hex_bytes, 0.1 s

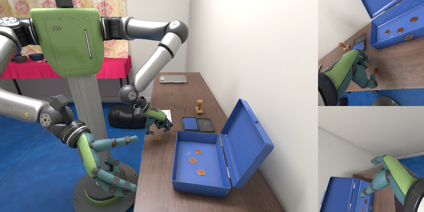R -68 310 299, 96 24 15, 2 45 -89, 96, tips 15 -13 123, 24 105 124, 7 106 125, -10 40 67, -21 39 60. L -7 456 600, 2 100 0, -97 2 -25, 25, tips 16 -19 107, 17 -74 108, 6 -43 75, -10 -40 66, -21 -39 59. Camera 481, -1 47 88, 100 1 0

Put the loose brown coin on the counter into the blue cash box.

800800800800800800001800800800800800800800800800800800800800800800800800835800800800BEE800800800800800800800800800800800800800800800
